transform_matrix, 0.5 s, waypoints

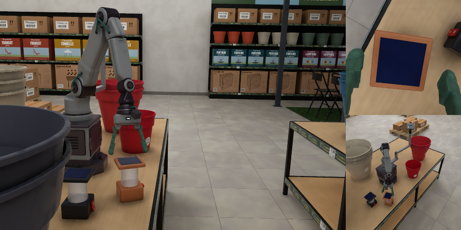R 247 -248 168, 7 -28 -96, -96 -27 0, 100. Camera 408 -1246 500, -1 98 -20, 100 2 2
matrix: 0.257 -0.964 0.074 0.247 -0.922 -0.267 -0.281 -0.248 0.290 0.004 -0.957 0.168; gripper: 0.100

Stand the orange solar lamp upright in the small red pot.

matrix: 0.256 -0.963 0.081 0.249 -0.920 -0.269 -0.286 -0.251 0.297 -0.002 -0.955 0.127
